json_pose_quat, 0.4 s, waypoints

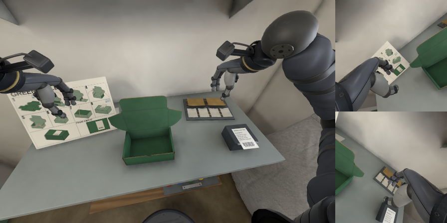R 449 -250 1174, 0 0 -100, 100 0 0, 40, tips 16 20 125, 24 74 126, 6 74 125, -9 40 66, -21 39 60. L 446 249 1175, 0 0 -100, -100 0 0, 40, tips 15 -19 124, 24 -74 125, 6 -74 125, -10 -40 66, -21 -39 60. Base. Camera 130 -13 1427, 70 -11 -70, -16 -99 0
{"right": {"position": [0.449, -0.250, 1.174], "rotation": [0.002, -0.707, -0.707, -0.001], "gripper": 0.040, "thumb": [0.016, 0.020, 0.125], "index": [0.024, 0.074, 0.126], "middle": [0.006, 0.074, 0.125], "ring": [-0.009, 0.040, 0.066], "little": [-0.021, 0.039, 0.060]}, "left": {"position": [0.446, 0.249, 1.175], "rotation": [0.000, -0.708, 0.706, 0.003], "gripper": 0.040, "thumb": [0.015, -0.019, 0.124], "index": [0.024, -0.074, 0.125], "middle": [0.006, -0.074, 0.125], "ring": [-0.010, -0.040, 0.066], "little": [-0.021, -0.039, 0.060]}, "base": [0.000, 0.000, 0.000]}

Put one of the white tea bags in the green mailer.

{"right": {"position": [0.449, -0.250, 1.173], "gripper": 0.087, "thumb": [0.015, -0.008, 0.124], "index": [0.022, 0.101, 0.125], "middle": [0.005, 0.100, 0.126], "ring": [-0.012, 0.068, 0.114], "little": [-0.022, 0.051, 0.095]}, "left": {"position": [0.446, 0.250, 1.175], "middle": [0.006, -0.073, 0.125]}}
